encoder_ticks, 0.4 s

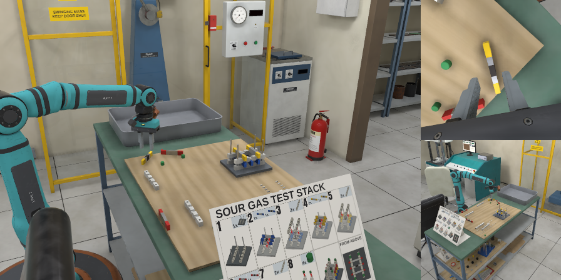R joints -72 -11 112 0 78 -26, 208 459 80, 0 0 -100, -99 -16 0, 34. Base. Camera 1065 -829 758, -37 84 -39, 92 40 1
1224,1928,3327,2045,2938,1747,34,0,0,2048

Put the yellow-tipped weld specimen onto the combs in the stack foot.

1225,1926,3343,2048,2924,1746,34,0,0,2048
